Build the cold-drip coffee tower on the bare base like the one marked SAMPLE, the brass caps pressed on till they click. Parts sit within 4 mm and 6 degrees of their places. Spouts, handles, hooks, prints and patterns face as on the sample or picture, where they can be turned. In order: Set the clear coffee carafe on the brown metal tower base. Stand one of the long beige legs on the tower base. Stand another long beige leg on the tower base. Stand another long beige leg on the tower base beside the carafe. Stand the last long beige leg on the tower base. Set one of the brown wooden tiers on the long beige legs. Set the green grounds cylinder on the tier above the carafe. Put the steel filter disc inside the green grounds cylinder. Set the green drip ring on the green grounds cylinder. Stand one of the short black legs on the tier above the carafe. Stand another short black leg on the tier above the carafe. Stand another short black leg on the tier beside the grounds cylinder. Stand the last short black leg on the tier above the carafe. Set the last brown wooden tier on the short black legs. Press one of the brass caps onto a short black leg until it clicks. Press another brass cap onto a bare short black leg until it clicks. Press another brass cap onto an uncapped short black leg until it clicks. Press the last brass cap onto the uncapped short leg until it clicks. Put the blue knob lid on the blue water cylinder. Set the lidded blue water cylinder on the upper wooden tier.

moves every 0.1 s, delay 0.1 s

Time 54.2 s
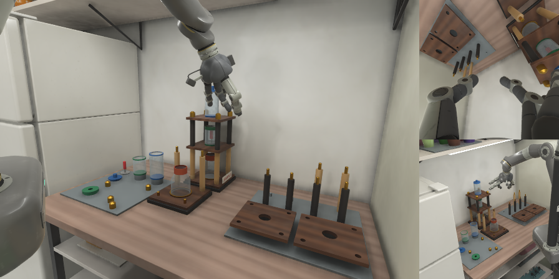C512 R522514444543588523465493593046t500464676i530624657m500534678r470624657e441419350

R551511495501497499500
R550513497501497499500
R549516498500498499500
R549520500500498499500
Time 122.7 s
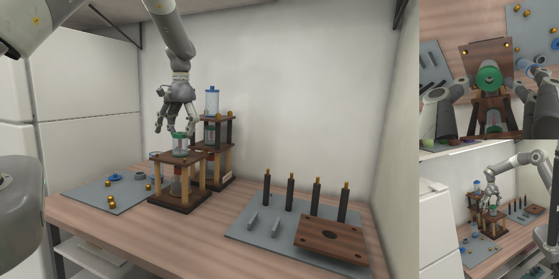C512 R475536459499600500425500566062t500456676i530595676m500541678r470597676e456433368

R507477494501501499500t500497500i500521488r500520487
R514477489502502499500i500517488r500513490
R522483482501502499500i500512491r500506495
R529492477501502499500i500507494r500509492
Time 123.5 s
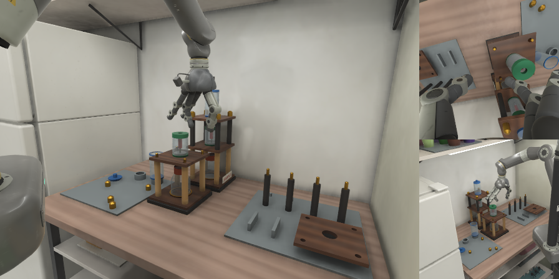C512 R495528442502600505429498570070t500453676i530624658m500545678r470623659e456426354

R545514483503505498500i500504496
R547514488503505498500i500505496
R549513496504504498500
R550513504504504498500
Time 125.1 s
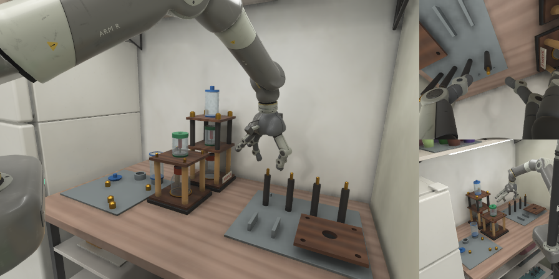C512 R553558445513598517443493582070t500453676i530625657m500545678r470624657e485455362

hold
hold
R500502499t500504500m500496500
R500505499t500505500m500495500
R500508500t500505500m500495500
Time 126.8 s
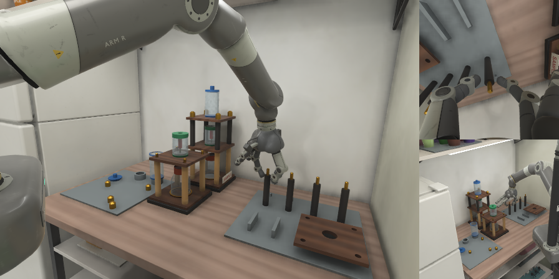C512 R553572445513598517442493582032t500470676i530625657m500526678r470624657e488461364

Rt500505500m500495500
Rt500505500m500495500
R500500500t500505500m500495500
Rt500505500m500495500
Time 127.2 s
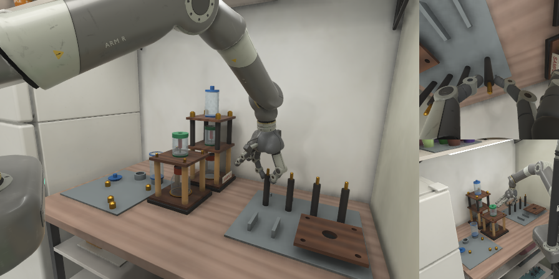C512 R553572445513598517442493582021t500476676i530625657m500520678r470624657e488461364

Rt500501500m500499500
Rt500510496i500497503m500483493r500497503
Rt500520491i500494506m500468483r500493506
Rt500528486i500493506m500458475r500493506
Rt500527487i500492506m500460477r500492506
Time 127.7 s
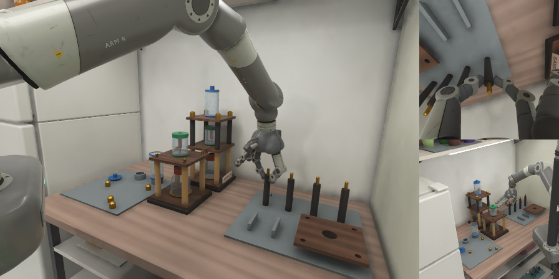C512 R553572445513598517442493582016t500479675i530622659m500518678r470622660e488461364

Ri500492506m500459477r500492506
Ri500492506r500492506
R500498500i500492505r500492505
R500490500i500492505r500492505
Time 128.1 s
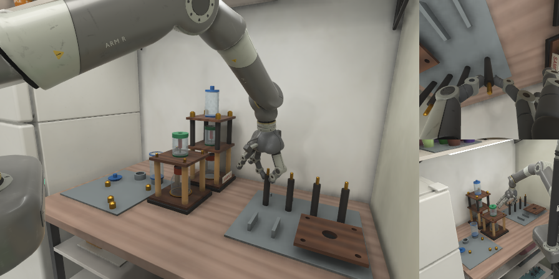C512 R553572445513598517442493582015t500479675i530613667m500517677r470612667e488461364

R498481498i500492505r500493504
R491476492i500492505r500493504
R483474486
R473473478r500495502
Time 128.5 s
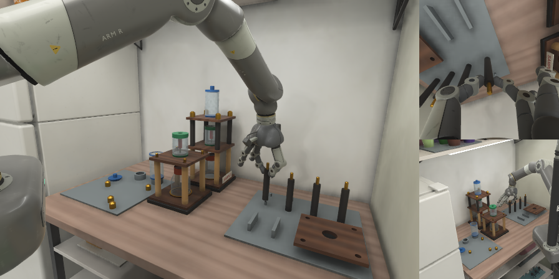C512 R551566443513598517442493581015t500479675i530603673m500517677r470603673e486456361

R465473472
R462473470r500496501
R461473472r500496502
R460473476499499500500
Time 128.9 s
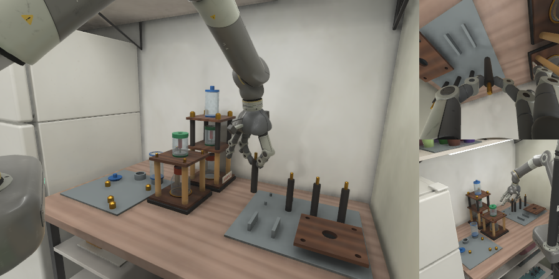C512 R537554433514597518442493581015t500479675i530600675m500517677r470597675e476438351

R457472481
R456472489
R456472496
R455472504498499501500
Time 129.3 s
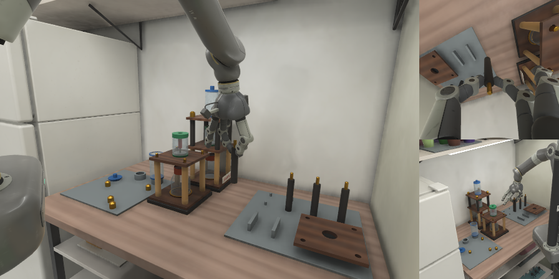C512 R518542425514597518442494581015t500479675i530599675m500517677r470594677e460424343

R454472510
R454473516499499501500
R456474519
R459476519
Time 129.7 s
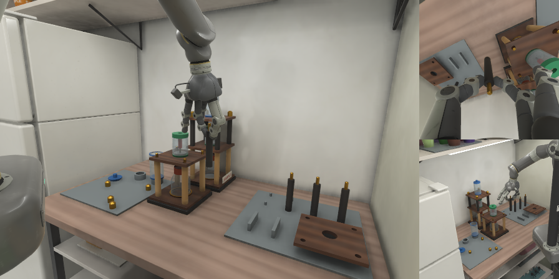C512 R498529429514598517441495580015t500479675i530599675m500517677r470594677e446417340

R463479518
R472489513
R482500509
R492505505
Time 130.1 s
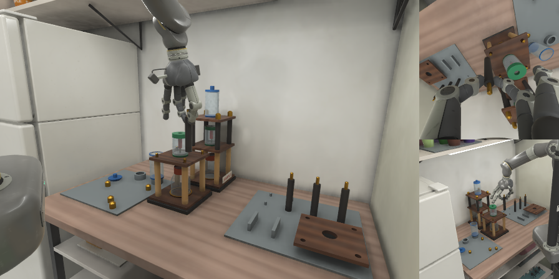C512 R482521436514598516441495580015t500479675i530599675m500517677r470594677e439415341

R498505502
R500503499
hold
hold
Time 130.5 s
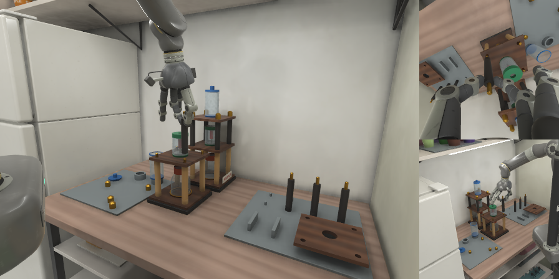C512 R480523438513598516441495580015t500479675i530599675m500517677r470594677e439415342

hold
R500501500500499500500
R500503500
R501505499
R501505499
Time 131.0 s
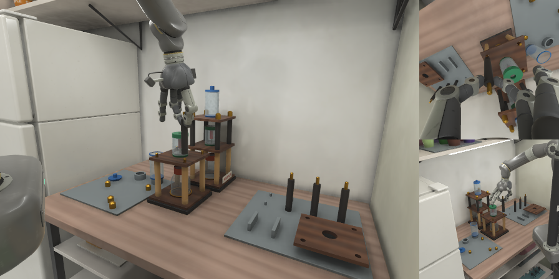C512 R480524438513598517440495580015t500479675i530599675m500517677r470594677e440415342

R500505499
R500505499
R500505500
R500505500
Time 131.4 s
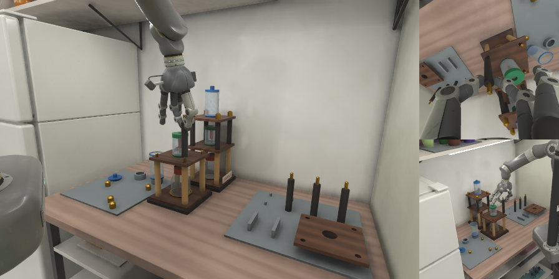C512 R480526437513598517440495580015t500479675i530599675m500517677r470594677e440416342

R500505500
R500505500
R500505500
R500506499
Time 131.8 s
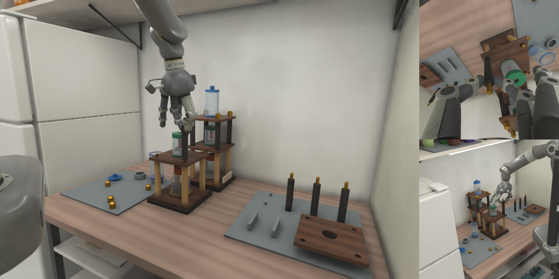C512 R480528438513598517440495580015t500479675i530599675m500517677r470594677e441416343

R500507499
R500508500
R500508500
R500509499e507502501
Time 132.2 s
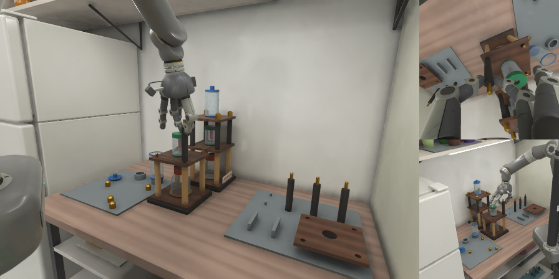C512 R480530437513598517440494580015t500480675i530599675m500517677r470594677e442416344

R500510499
R500510499
R499511499
R500513500
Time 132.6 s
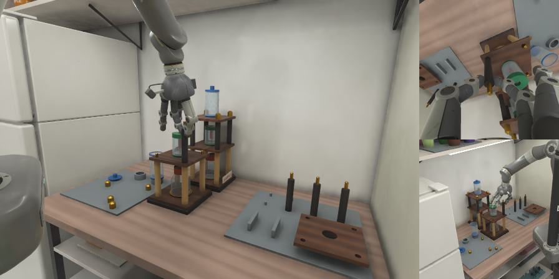C512 R480532437514598517440494580014t500480674i530599675m500518677r470594677e443417344

R501501501500500500500
R500500500
hold
hold
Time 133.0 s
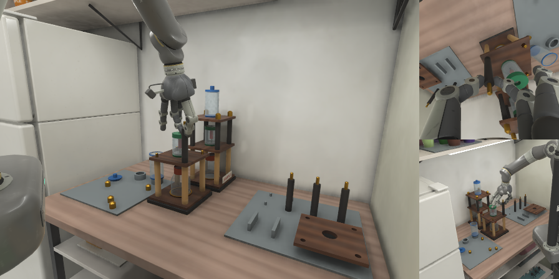C512 R480531438514597518440494580014t500480675i530599675m500517677r470594677e443417343

hold
hold
R500501499499500501500t500521491m500466483
Rt500508497m500486495
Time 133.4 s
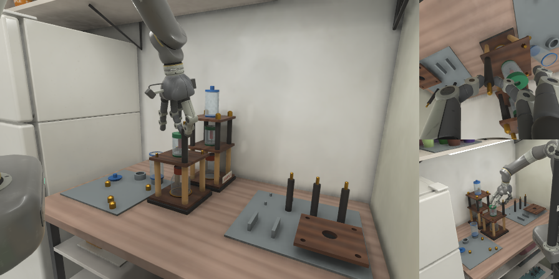C512 R480531438513598517440494580015t500480675i530599675m500517677r470594677e443417343

Rt500499500m500500501
Rt500498500m500502500
R500501499t500497500m500503500
R500499499t500497500m500503500
R500491500t500487500i500511493m500513500r500514493
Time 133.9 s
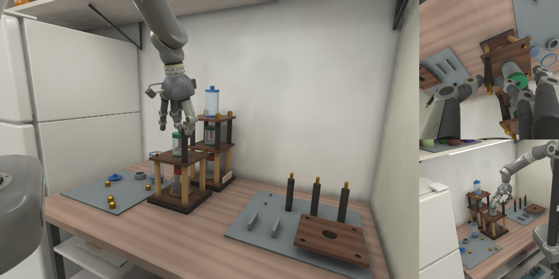C512 R480531437513598517440494580020t500477675i530599675m500520678r470594677e443417344

R502482500t500488501i500514491m500513500r500519489
R507475500i500515490r500522486
R514472500500501500500i500515489m500504500r500515489
R523476500i500512491r500511491
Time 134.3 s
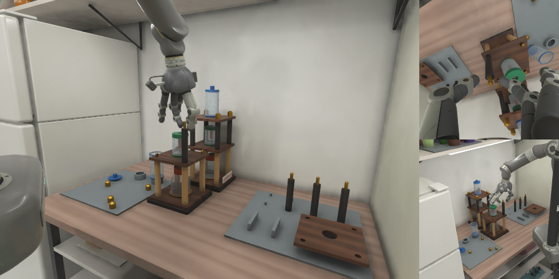C512 R482524437513598517440494580044t500466676i530612667m500533678r470612667e441416342

R533484500500501500500r500507494
R541493500500502500500i500503497
R546500500
R549507500500501500500i500503497r500501499
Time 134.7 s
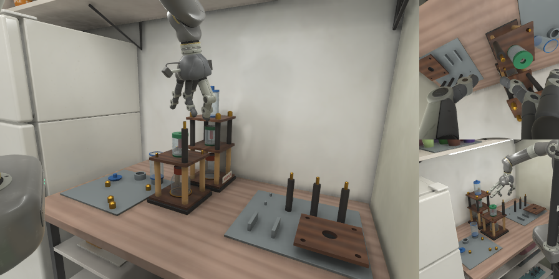C512 R495517437513598517442494581046t500464676i530623659m500534678r470623658e445417342

R551512500500502500500r500501499
R552514501501502500500
R551515500501502499500
R550516500501502499500
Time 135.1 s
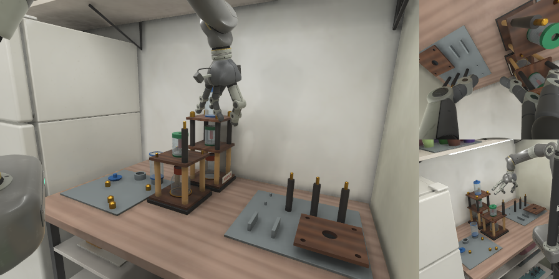C512 R517521437513598516443493582046t500464676i530622659m500534678r470624657e458424346

R550516500500502499500
R551517500500502499500
R550518500501502499500
R548521500501502500500
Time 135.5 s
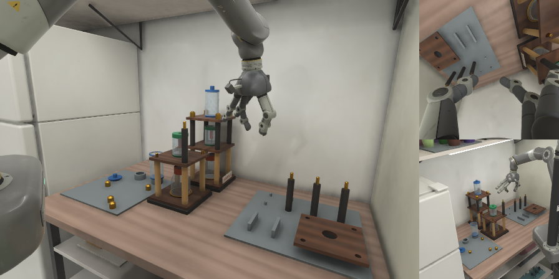C512 R540528436514598516446494584046t500464676i530622659m500534678r470624657e472434350

R547524500501502499500
R542529501501502499500
R536532501
R528535500500501499500
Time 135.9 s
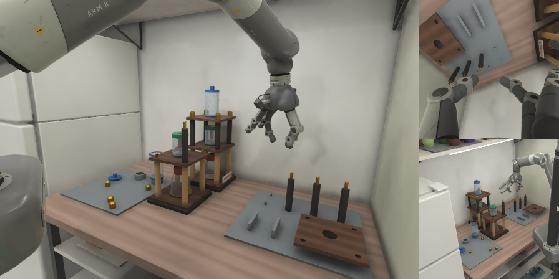C512 R560539435514598516449493585046t500464676i530622659m500534678r470624657e484449355

R520535500
R510530501501501499500
R504523501
R501514500
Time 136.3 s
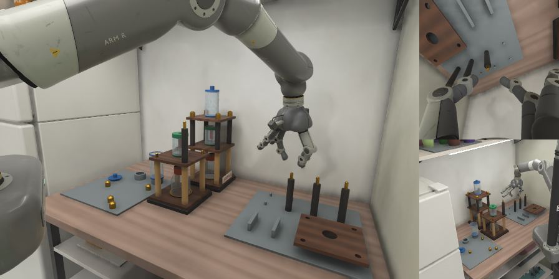C512 R570554435514598516450493586046t500464676i530622659m500534678r470624657e491461358

R500508500
hold
hold
hold
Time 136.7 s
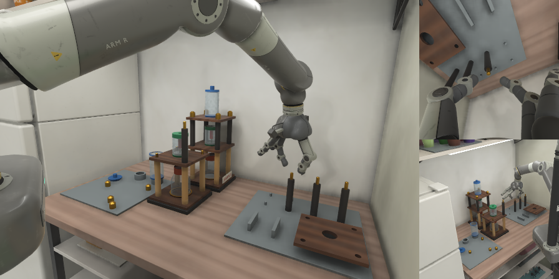C512 R570559435515598516450493586046t500464676i530622659m500534678r470624657e492462359

hold
R500508500t500504500i500502498m500496500
R500517500t500505500m500495500
R500525500t500505500
